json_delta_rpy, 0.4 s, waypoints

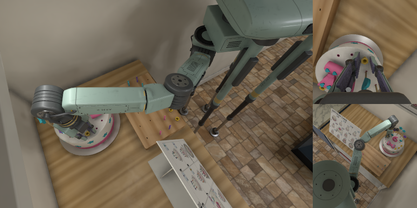R 784 310 993, 0 1 -100, 61 79 0, 27. Base. Camera 553 539 1591, -9 -46 -88, -99 16 1

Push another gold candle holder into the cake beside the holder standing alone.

{"arm": {"position": {"x": -29.0, "y": -6.8, "z": 25.9}, "rotation": {"roll": 0.0, "pitch": 0.0, "yaw": -0.5}}, "base": {"forward": 0.1, "left": 0.0, "turn_left": 0.0}}
